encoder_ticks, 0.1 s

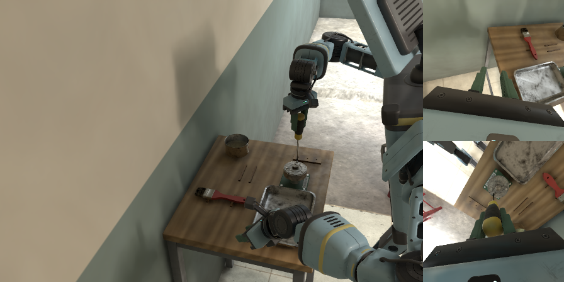R joints 105 35 -83 118 -85 96 -58, 380 -120 230, 1 0 -100, 63 78 0, 29. L joints 41 93 -40 128 -110 35 21, 438 367 180, 64 -30 -71, -42 -91 1, 31. Torso joints 495. Base. Camera 209 1133 1053, 30 -76 -57, -94 -33 -7
3247,2447,1104,3386,1086,3145,1386,29,2510,3101,1589,3499,793,2445,2283,31,495,0,0,2048

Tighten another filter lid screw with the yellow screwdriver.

3250,2450,1099,3392,1088,3143,1720,1,2510,3100,1589,3498,793,2446,2283,31,495,0,0,2048
